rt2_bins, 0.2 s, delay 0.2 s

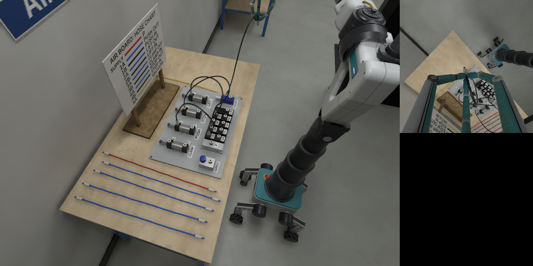R 386 -374 1281, 0 -1 -100, -31 95 -1, 4, tips 0 -8 199, 7 5 200, -8 4 200. Base. Camera 327 669 1841, 18 -53 -83, -95 -30 -1

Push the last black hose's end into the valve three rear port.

0 116 168 132 128 128 185 255 128 128 128 129 129 129 127 129 128 128 128 128
